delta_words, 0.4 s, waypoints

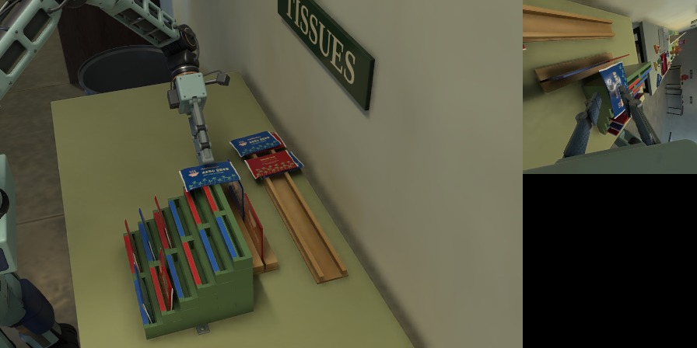R -130 804 1102, 23 64 -73, 20 -77 -61, 42. Base. Camera 971, 0 61 79, 100 1 0

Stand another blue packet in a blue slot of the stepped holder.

R right 3 down 3 near 11 tipnear 5 tipright 2 B500500500
